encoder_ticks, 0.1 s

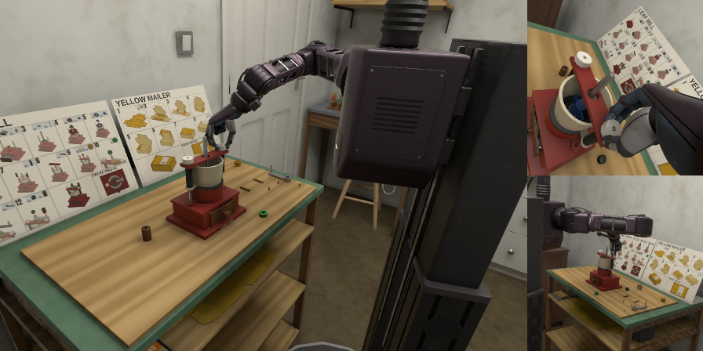R joints 98 71 -108 136 52 -60 63, 423 -187 217, 0 0 -100, 97 24 0, 17, tips 10 24 104, 21 51 105, 6 56 106, -8 36 47, -18 35 43. Torso joints 719. Base. Camera 150 594 523, 17 -89 -43, -98 -21 5
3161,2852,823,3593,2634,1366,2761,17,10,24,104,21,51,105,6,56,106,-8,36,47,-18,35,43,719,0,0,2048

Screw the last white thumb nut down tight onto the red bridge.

3141,2816,843,3615,2583,1241,2950,2,20,44,97,19,45,102,4,41,99,-8,35,48,-18,34,43,719,0,0,2048
